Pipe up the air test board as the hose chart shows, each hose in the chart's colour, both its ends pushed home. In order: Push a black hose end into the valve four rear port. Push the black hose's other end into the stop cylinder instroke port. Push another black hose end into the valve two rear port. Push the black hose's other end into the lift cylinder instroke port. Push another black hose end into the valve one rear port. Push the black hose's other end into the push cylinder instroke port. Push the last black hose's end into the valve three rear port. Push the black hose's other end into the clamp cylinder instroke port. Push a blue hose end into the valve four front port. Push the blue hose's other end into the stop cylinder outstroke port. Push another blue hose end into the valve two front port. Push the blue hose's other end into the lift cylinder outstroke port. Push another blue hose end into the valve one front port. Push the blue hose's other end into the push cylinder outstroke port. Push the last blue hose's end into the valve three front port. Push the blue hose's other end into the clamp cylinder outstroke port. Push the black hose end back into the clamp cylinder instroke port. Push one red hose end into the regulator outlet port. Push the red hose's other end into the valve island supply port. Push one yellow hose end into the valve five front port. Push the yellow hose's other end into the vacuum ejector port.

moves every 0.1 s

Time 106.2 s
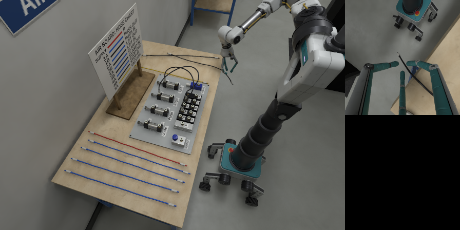C556 R602747512525597493407526527026t500481700i517510700m483510700e658628538

R533534487501501504500
R522533491
R511525495
R505516497500500501500
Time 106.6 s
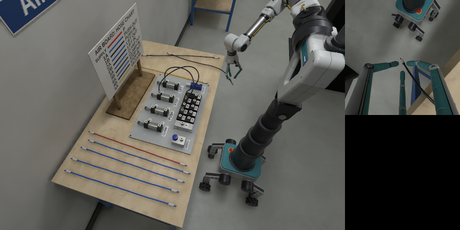C556 R610758509522597493407523528026t500481700i517510700m483510700e661629538

hold
R501502499
hold
hold
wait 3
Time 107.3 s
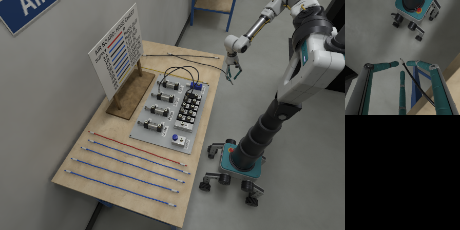C556 R610759509522597494407523528026t500481700i517510700m483510700e661630537

R500503499499501498500
R499508500498501495500e486506501
R497513501496502492500
R495516502494503489500
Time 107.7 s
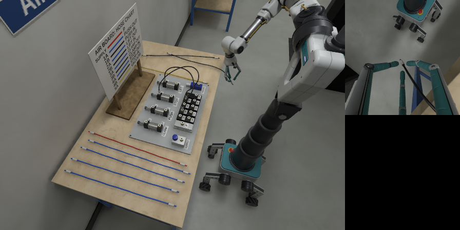C556 R609762510528596490409529528026t500481700i517510700m483510700e657632538

R496517502494503489500
R497515501495503490500t500503500i497498500m503498500
R498510500496502493500t500503500i496497499m504498499
R499506499t500505499i494496498m506496498
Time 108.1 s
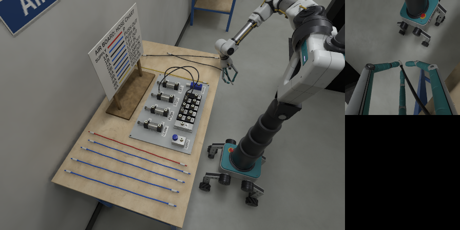C556 R609767510537591483414541529019t500484699i514508699m486508699e648638537

R500502499499500498500t500501499i498499499m502499499
Rt500504499i496498499m504497499
Rt500500501i501501501m499501501
Rt500502500i497498500m503499500
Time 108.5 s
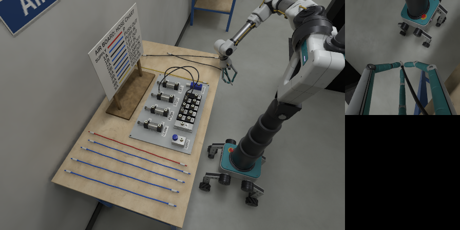C556 R609768510539591482414542529014t500486699i511507699m489507699e647639537

Rt500500501i500500501m500500501
Rt500504501i497498501m503498501
Ri497498501m503498501
Rt500506500i496497500m504497500
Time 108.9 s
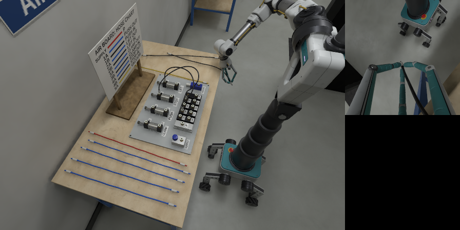C556 R609768510539591483414542529009t500489701i509505700m491506700e647639537

Rt500504498i496497498m504497498
Rt500505497i494496497m506496497
hold
hold
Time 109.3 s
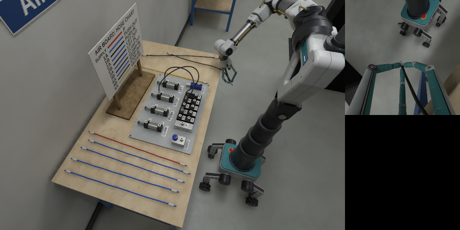C556 R609768510539591483414542529008t500489699i509505700m491505700e647639537

Ri495497498m505497498
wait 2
R499486500502499504500t500507498i492495496m508495496
R497471500503496509500i491495496m509495496
R495451500505493514500
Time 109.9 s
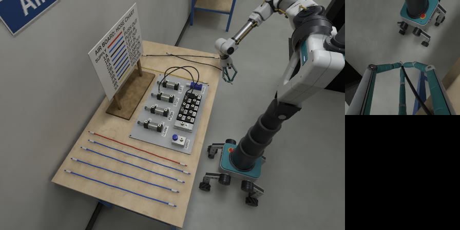C556 R608764510535592485412538528007t500490699i509505699m491505699e650636538

R494437500506490518500
R490427500505487519500
R486422500504483518500
R481421501500478513500
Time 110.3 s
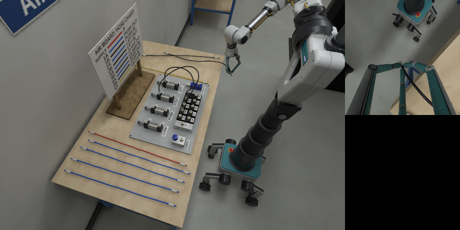C556 R604745511518598493404519519007t500490699i508505699m492505699e667622537

R477422501498474509500
R473423502496471505500
R471423501496469503500
R471422500496468503500
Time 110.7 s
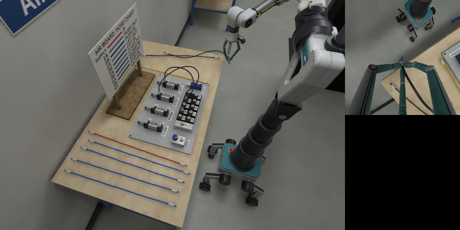C556 R594716513509600495402508484006t500490699i508505699m492505699e673616536

R471422500498467504500
R473422499499466505500
R475422497500463506500
R477422494501460505500
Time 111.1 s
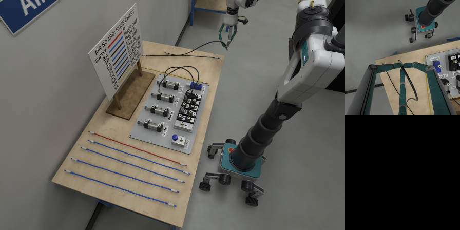C556 R584689513504600496416502446006t500490699i508505699m492506699e670615537

R480421491502457505500
R482421488502454503500
R483420487501453502500
R483421486501452501500
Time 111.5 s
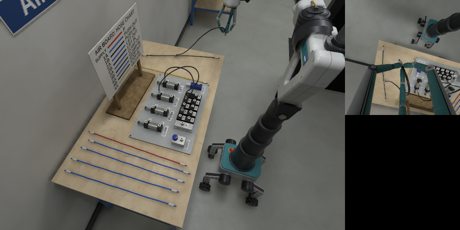C556 R577663510500600500454500411006t500490699i507505699m492505699e660614539

R484424484500452501500
R487435481500455500500e463478500
R490447477500460500500e475466498
R492458469500461500500e480462496
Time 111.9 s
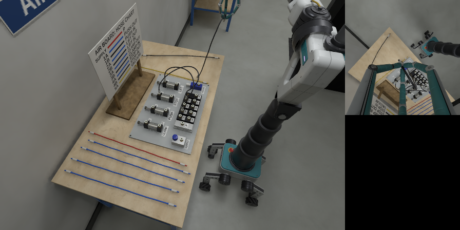C556 R572640505500600500505500400006t500490699i507505699m492506699e645609539

R494468455500458500500e476468495
R495480441500455500500e469476494
R496490431500454500500
R496497426500455500500
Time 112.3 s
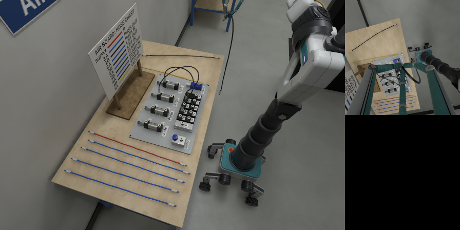C556 R570632488500600500554500416006t500490699i508505699m492506699e634598537

R494504424499460499500e453485488
R490513425499466499500e453481484
R484522428498475498500e450485481
R480530430499483498500e446491478
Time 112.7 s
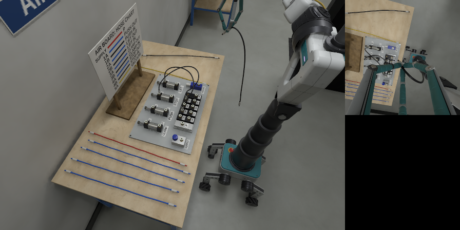C556 R567635466501600501582500443006t500490699i508505699m492506699e615591532

R476536432499489499500e442500475
R474539433499492501500
R474540433499493502500
R475541433499494502500
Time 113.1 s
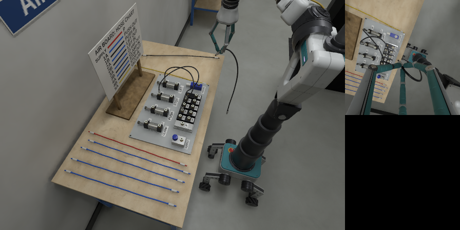C556 R557649440502600501590498457006t500490699i508505699m492506699e593591520

R474541433499494502500e445516460
R473542435499494502500e449518458
R472542439499494502500
R470544446499495502500
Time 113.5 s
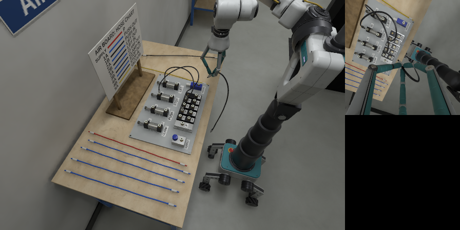C556 R548663418501600501593499464006t500490699i507505699m492506699e573596504

R466547459499497501500
R463550472499498501500
R459551485
R460550494e489540488
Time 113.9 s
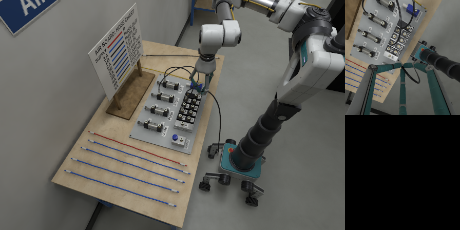C556 R536680406501600500595499467006t500490699i507505699m492506699e563607493

R464545498
R471536500
R480524500
R489513500
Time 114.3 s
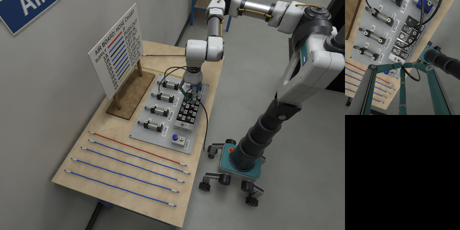C556 R525693406501600500594499467006t500490699i507505699m492506699e561617490

hold
R499501499
hold
hold
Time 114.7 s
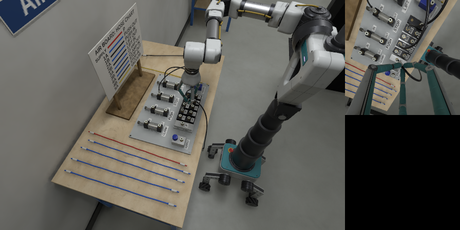C556 R523695406500600500594500467006t500490699i507505699m492506699e561618490

hold
hold
R498511500
R496524501
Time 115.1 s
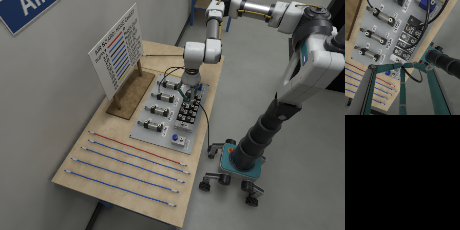C556 R523696406500600500594500467006t500490699i507505699m492506699e561618490

R493539502
R491546502
R492544502
R494537501
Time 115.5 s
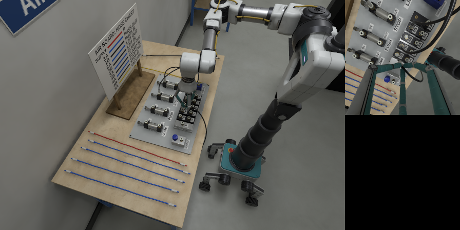C556 R520710407500600500594500467006t500490699i507505699m492506699e561627489

R496525500
R498515500
R499506499
hold
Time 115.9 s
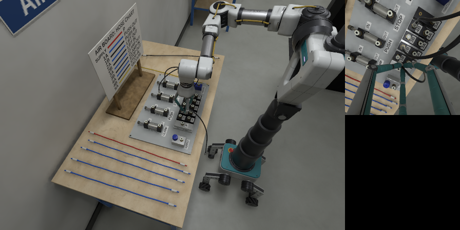C556 R519717408500600500594500467006t500490699i507505699m492506699e561631488

hold
hold
hold
hold
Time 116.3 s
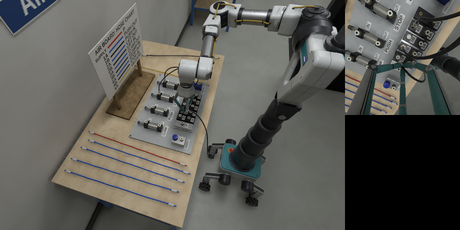C556 R519717408500600500594500467006t500490699i507505699m492506699e561631488

R501499499
hold
hold
hold
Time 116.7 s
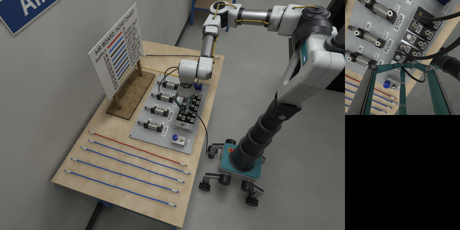C556 R519717408500600500594500467006t500490699i507505699m492506699e561631488

hold
hold
hold
hold
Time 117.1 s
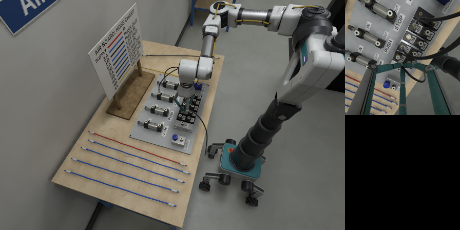C556 R519717408500600500594500467006t500490699i507505699m492506699e561631488

hold
hold
R499506501
R498512504
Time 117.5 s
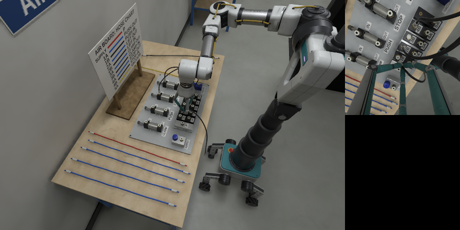C556 R519717408500600500594500467006t500490699i507505699m492506699e561631488

R498514503
R499512500
R500509497
R501507496
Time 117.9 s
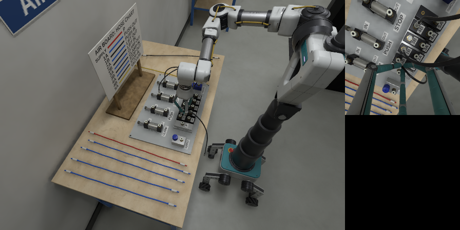C556 R518722409500600500594500467006t500490699i507505699m492506699e562634488

R501505496
R501504497
R501504497
R500503498
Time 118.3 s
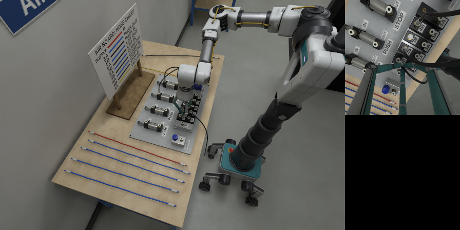C556 R518724408500600500594500467006t500490699i507505699m492506699e562635487

R498502500
R496500502
R493499503e499496501
R492499504
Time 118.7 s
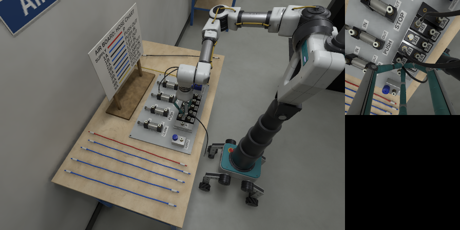C556 R517724408500600500594500467006t500492699i507507699m492507699e561635487

R491499504
R490500504
R490500504
R491502504
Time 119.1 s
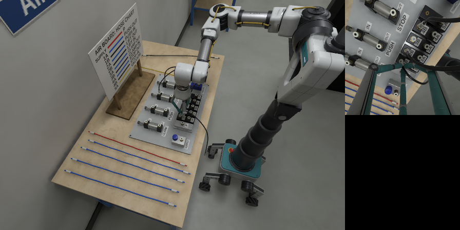C556 R515723409500600499594500467006t500492699i507507699m492507699e561633487

R493504504t500505498
R496507503
hold
R499507501
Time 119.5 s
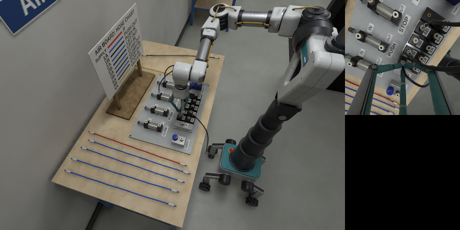C556 R513724410500600499594500467007t500492698i509506699m491507699e561633487

hold
hold
hold
hold
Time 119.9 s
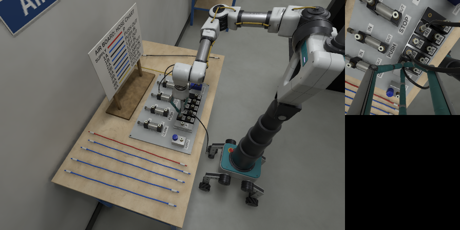C556 R513725411500600500594500467007t500493698i509505699m490507699e561634487

R503500498
R504498497t500503499i492496497m508494497
R504495497t500499500i496499499m504497499
R503492498t500496501i500501500m500499500
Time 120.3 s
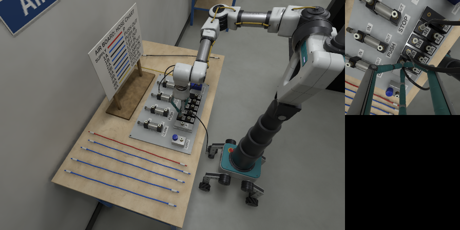C556 R514724410500600500594500467007t500493698i509505699m490506699e561634487

Rt500495501i501502500m499500500
Rt500496501i501501500
Rm500501500
Rt500502500i499499500m503499500
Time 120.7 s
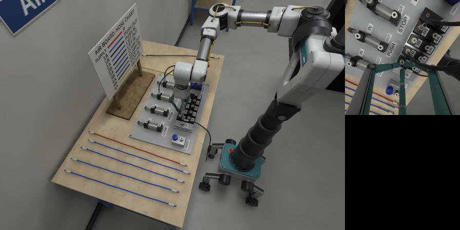C556 R514723410500600500594500467012t500487699i511506699m489506700e561633487

Rt500504500i496498500m505498500
Rt500504500m504497500
Rt500504500i496498500m504497500
Rt500504500i496498500m504497500
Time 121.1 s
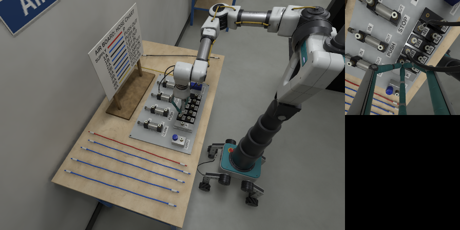C556 R514723410500600500594500467002t500492699i507504699m494503700e561633487

Rt500504500i496498500m505498500
Rt500505500i496497500m505497499
Rt500505500i495497500m506496499
Rt500506499i494496499m506496499
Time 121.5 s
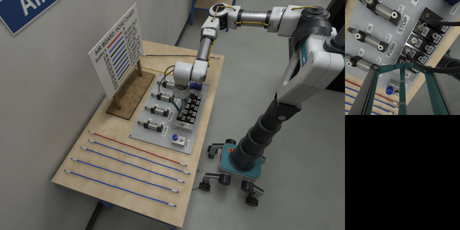C556 R514723410500600500594500467000t500494701i505503701m495503701e561633487

Rt500503499i496498498m504498498
Rt500509497i490494496m510494495
Rt500513495i485491493m516491493
Rt500515494i482489492m518489492
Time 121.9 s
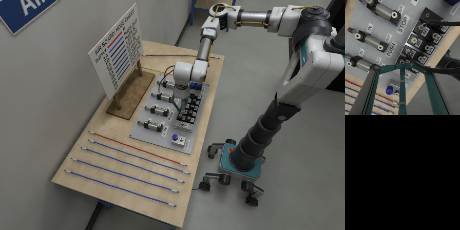C556 R514723410500600500594500467000t500496700i505503701m496503701e561633487

hold
hold
hold
hold
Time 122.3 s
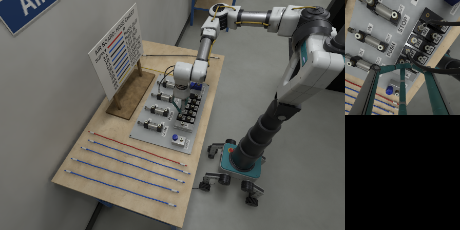C556 R514723410500600500594500467000t500496700i504503701m496503701e561633487

hold
hold
hold
hold
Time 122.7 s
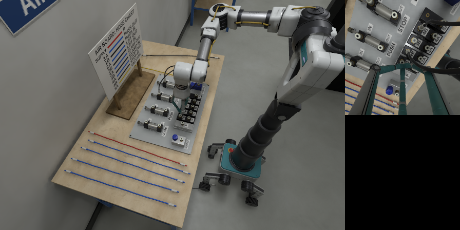C556 R514723410500600500594500467000t500496700i504503701m496503701e561633487

hold
hold
hold
hold
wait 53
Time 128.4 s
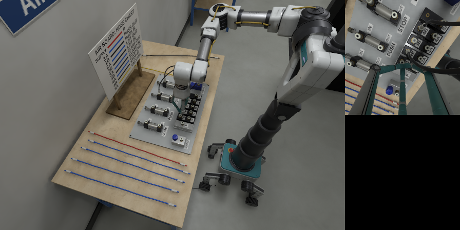C556 R514723410500600500594500467000t500496700i504503701m496503701e561633487

R500492496t500512495i485491493m516490492
R499485492t500504497i493495495m507495495
R499473488t500496499i502501498m498501498
R500464486t500499500i500500499m500500499
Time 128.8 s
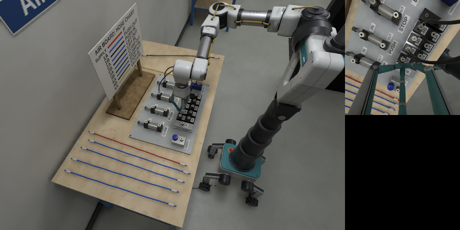C556 R514717408500600500594500467001t500493699i506504699m494503699e560631486

R501452485t500495500i505502500m496503500
R502443486t500490500i509505500m491505500e494468495
R505436489500503500500t500489500i509505500m491505500
R509434495500507500500
